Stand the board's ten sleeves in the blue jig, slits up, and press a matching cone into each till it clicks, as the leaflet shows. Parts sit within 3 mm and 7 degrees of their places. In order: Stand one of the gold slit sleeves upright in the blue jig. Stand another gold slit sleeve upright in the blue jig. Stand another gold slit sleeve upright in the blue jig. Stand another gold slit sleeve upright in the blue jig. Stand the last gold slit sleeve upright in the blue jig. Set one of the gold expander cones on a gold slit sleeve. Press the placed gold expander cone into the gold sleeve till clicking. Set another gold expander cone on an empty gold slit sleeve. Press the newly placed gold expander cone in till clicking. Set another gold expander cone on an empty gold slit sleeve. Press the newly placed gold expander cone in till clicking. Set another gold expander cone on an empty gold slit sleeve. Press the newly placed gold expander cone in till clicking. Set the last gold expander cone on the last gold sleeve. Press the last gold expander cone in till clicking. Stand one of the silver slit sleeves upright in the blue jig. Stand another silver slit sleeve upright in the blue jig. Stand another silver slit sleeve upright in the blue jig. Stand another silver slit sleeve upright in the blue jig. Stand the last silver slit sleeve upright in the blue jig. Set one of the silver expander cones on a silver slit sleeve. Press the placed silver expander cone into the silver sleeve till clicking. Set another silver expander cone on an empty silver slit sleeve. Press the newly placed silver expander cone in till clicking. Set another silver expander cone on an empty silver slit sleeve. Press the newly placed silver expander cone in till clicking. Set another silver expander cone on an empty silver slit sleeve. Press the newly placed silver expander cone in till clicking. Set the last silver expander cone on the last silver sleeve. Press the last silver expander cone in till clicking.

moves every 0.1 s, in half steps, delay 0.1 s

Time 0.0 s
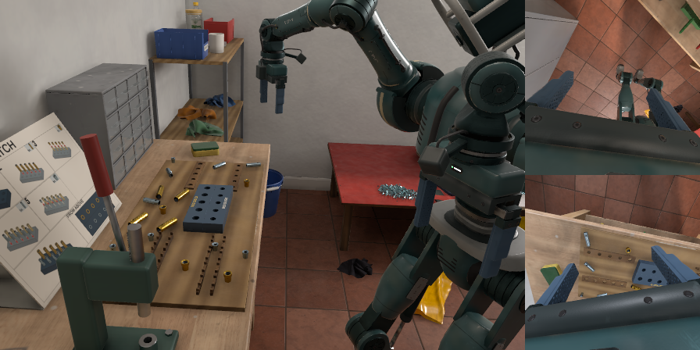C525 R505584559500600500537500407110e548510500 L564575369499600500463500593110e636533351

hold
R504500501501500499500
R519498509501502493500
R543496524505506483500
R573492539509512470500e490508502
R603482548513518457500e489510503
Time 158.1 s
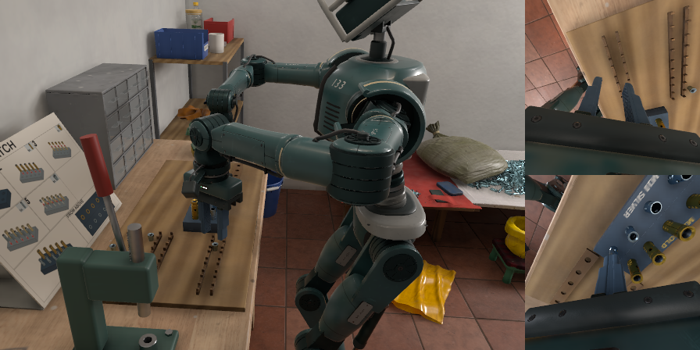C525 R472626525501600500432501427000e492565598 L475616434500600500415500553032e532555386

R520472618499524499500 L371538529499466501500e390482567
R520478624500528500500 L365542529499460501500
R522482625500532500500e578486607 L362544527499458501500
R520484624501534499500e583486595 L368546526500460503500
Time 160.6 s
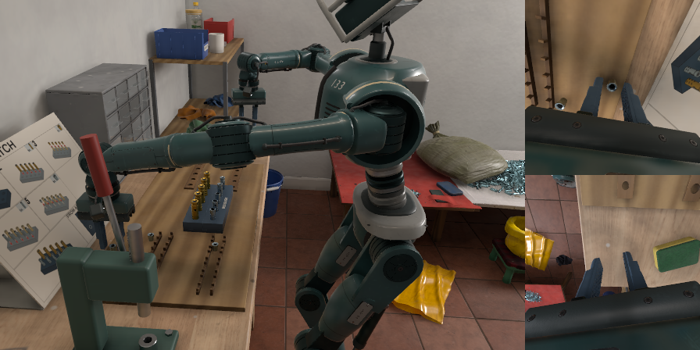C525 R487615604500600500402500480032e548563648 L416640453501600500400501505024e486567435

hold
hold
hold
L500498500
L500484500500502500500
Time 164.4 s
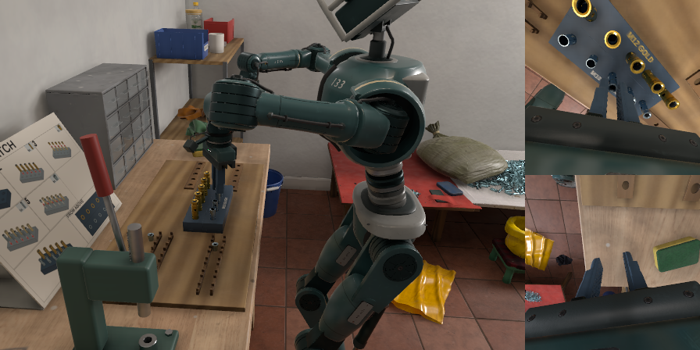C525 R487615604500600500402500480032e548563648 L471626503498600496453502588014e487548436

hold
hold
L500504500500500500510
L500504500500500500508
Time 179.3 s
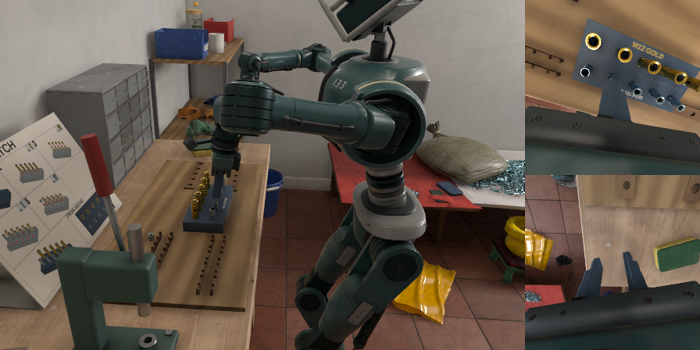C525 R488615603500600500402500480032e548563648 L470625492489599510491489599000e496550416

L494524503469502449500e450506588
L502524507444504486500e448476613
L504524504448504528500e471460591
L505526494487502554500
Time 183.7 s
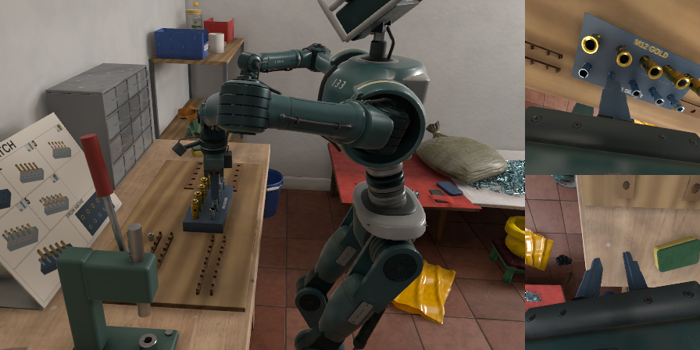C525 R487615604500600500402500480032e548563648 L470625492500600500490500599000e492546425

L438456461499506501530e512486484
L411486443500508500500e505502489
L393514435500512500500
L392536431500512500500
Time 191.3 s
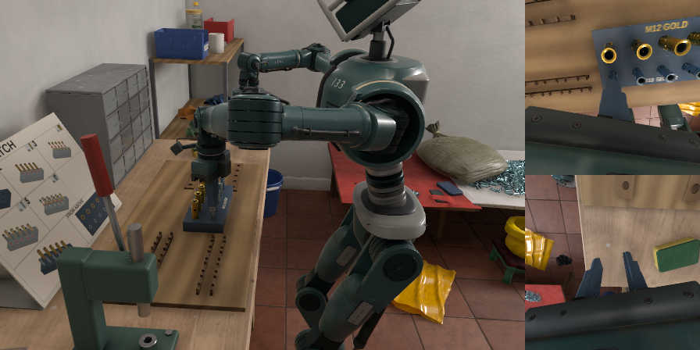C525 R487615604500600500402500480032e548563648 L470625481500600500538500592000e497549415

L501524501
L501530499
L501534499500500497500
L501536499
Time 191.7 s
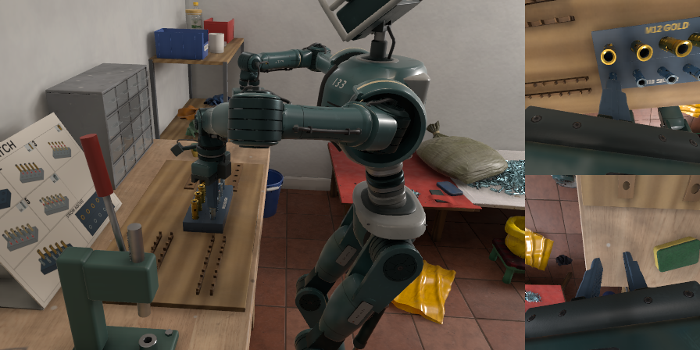C525 R488615604500600500402500480032e548563648 L470626482499600500538501592000e497549415

hold
hold
L503504497500486497500
L503474497500468497500
L501452501500436500500
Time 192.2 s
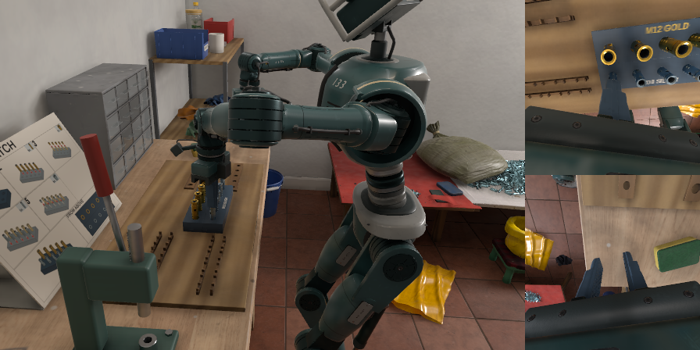C525 R488615604500600500402500480032e548563648 L470626482500600499535501594000e497549415

L503446503501410501540e511464500
L503454503500396500540
L500464503500392500540
L502468504499392501540
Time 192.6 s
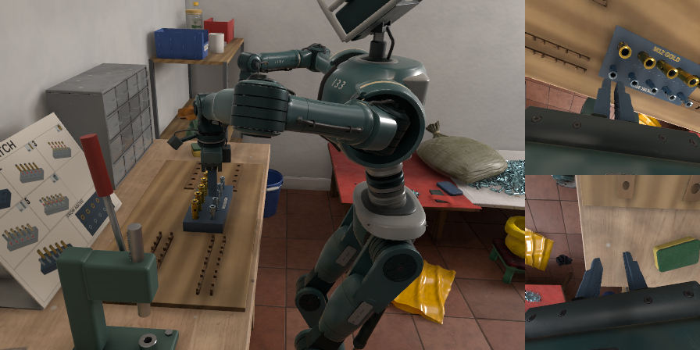C525 R487615604500600500402500480032e548563648 L470616482500600500479500598012e499543415

L503470503499392501539e507472504
L503472503500394500500e509470505
L503472503500392500500e509472505
L503474503500392500500e509474505
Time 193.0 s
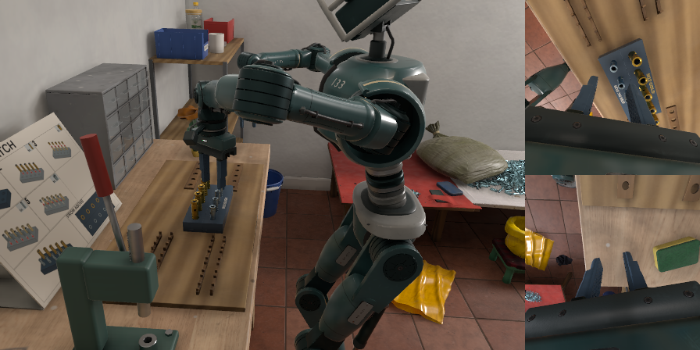C525 R487615604500600500402500480032e548563648 L471610482499600500417499556048e501537416

L503474503500392500500e509472508
L504476504500394500500e509474508
L504476504500394500500e510470510
L503476503500392500500e512468511
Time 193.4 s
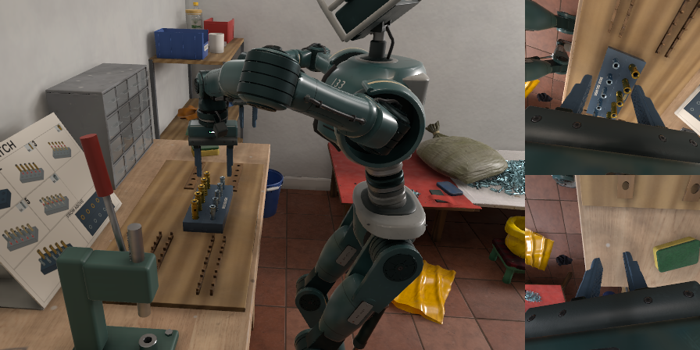C525 R487615604500600500402500480032e548563648 L472604483500600500402500483060e503532417

L502476504500392500500
L503478506499394499500
L504476504499394499500
L504476504500392500500e519462515
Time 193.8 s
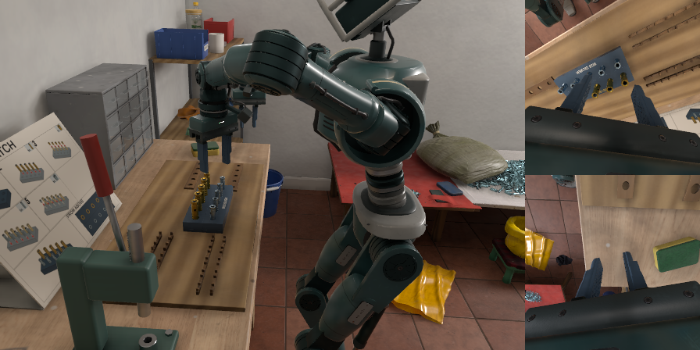C525 R487615604500600500402500480032e548563648 L472599484500600501441500419060e505526419

L506476505499392501500
L507476507499392501500
L504474507500392500500
L504474507500392500500e512480508
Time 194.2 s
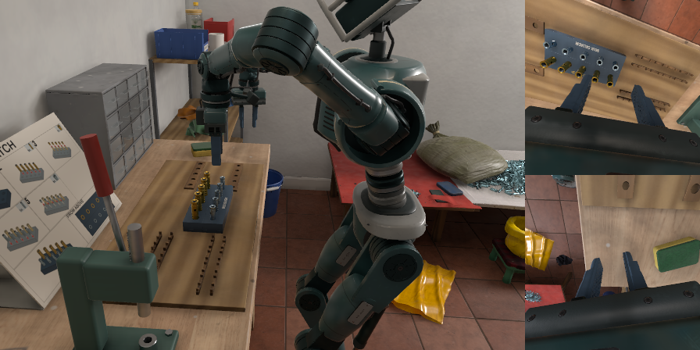C525 R487615604500600500402500480032e548563648 L473594485499600500514500401060e509518422

L506472508500392500500
L509472511500392500500e512482511
L510474512500394500500e513480512
L513484515500396497500
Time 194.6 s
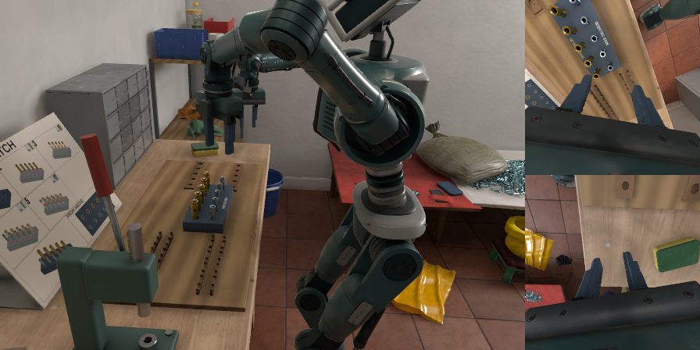C525 R487615604500600500402500480032e548563648 L475588487499600500584501446060e512512425

L515498517499404499500
L510514512500424500500
L506522505500446500500
L501516499500472500500
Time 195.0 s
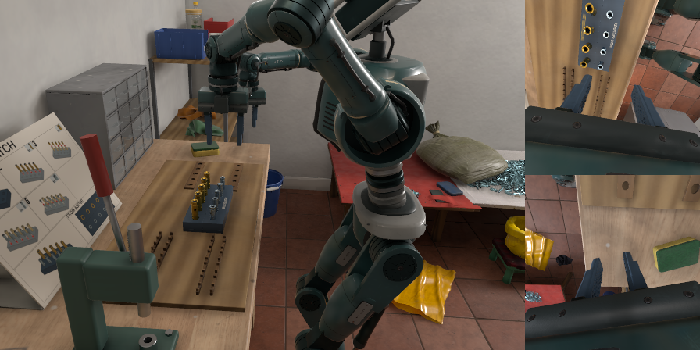C525 R487615604500600500402500480032e548563648 L478588490499600500600501505060e514508430

L501506499500490500500
L500500500
hold
hold
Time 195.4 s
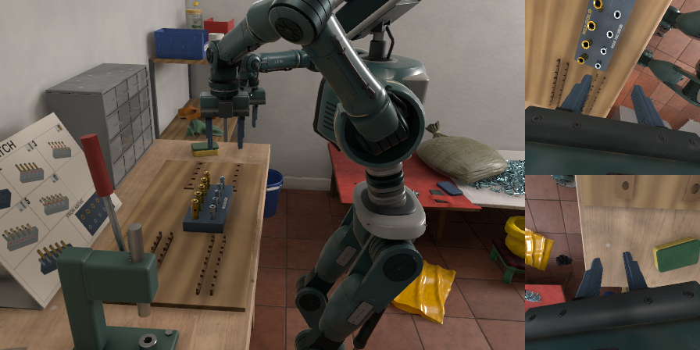C525 R487615604500600500402500480032e548563648 L478590490499600500599500513060e515507430

hold
hold
hold
hold
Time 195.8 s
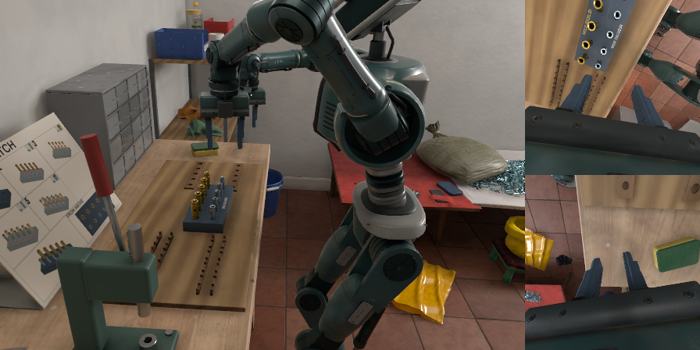C525 R487615604500600500402500480032e548563648 L478590490500600500599500513060e515508430

hold
hold
hold
hold
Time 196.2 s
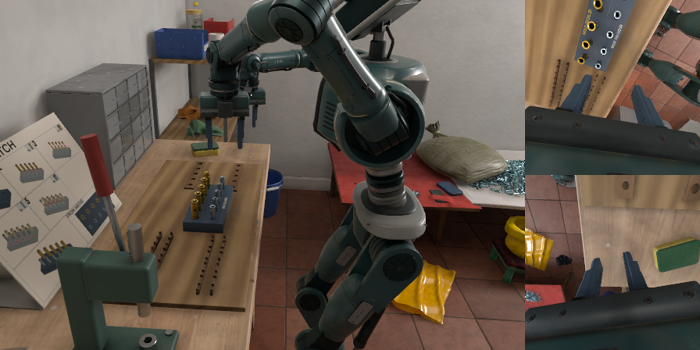C525 R487615604500600500402500480032e548563648 L478590490500600500599500513060e514508430

done
